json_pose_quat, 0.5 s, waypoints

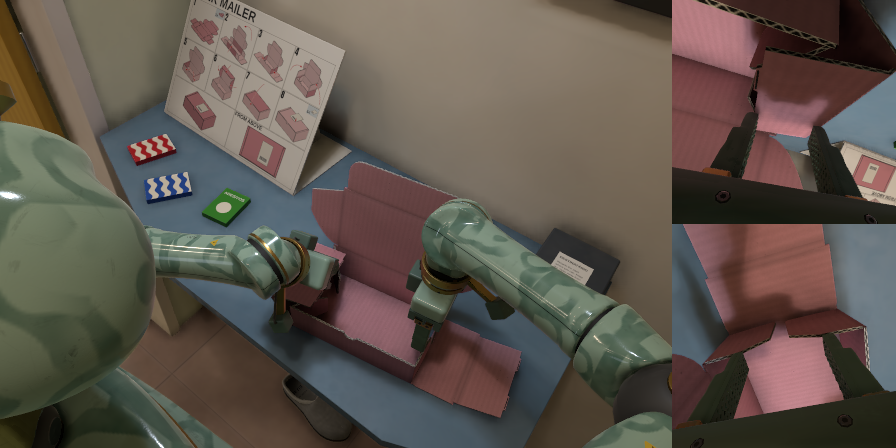R 494 -109 77, 0 0 -100, -100 -4 0, 69. L 494 94 84, 67 5 -74, -13 99 -5, 47. Base. Camera 50 -194 761, 58 34 -74, 53 -85 3
{"right": {"position": [0.494, -0.109, 0.077], "rotation": [0.003, -0.723, 0.691, 0.000], "gripper": 0.069}, "left": {"position": [0.494, 0.094, 0.084], "rotation": [0.358, -0.067, 0.931, 0.001], "gripper": 0.047}, "base": [0.000, 0.000, 0.000]}

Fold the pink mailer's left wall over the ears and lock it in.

{"right": {"position": [0.492, -0.116, 0.064], "rotation": [0.027, -0.723, 0.690, 0.029], "gripper": 0.063}, "left": {"position": [0.494, 0.095, 0.079], "rotation": [0.352, -0.064, 0.934, 0.005]}}
